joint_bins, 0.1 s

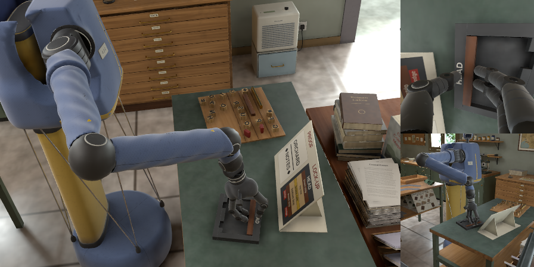R joints 102 73 -123 110 -59 -15 -47, 684 -565 35, 25 -5 -97, -95 17 -25, 26, tips 0 -25 176, 15 23 178, -15 24 178. Torso joints 775. Camera 592 -1601 1289, -5 77 -64, 100 0 -7

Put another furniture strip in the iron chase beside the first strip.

129 129 129 129 126 129 128 55 128 123 128 128 133 128 128 133 128 128
